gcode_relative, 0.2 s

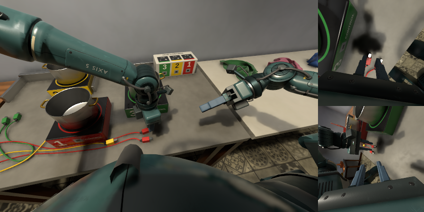R 325 -212 143, 4 86 -51, 47 -46 -75, 34. L 356 -29 50, -1 1 -100, -98 -20 1, 26. Base. Head -11 49. Camera 106 -16 444, 65 -13 -75, -20 -98 0

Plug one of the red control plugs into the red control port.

T2 G91 G1 X2.8 Y-6.1 Z-23.1 A0.0 B0.0 C-0.9 S25.8
